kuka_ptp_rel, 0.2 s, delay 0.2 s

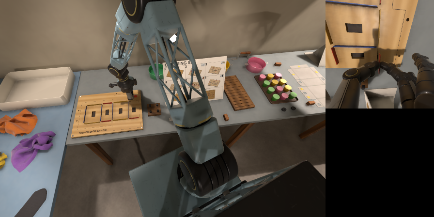R joints 0 46 13 108 -35 30 58, 699 80 84, 6 -12 -99, 95 -29 9, 0, tips 0 -11 175, 30 95 176, 0 8 177, -30 95 176. Torso joints 583. Base. Head -25 56. Camera 5 173 922, 50 -23 -83, -42 -91 0

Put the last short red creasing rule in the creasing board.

PTP_REL {A1 -0.17, A2 0.29, A3 -0.18, A4 -0.17, A5 -0.03, A6 -0.16, A7 0.07}
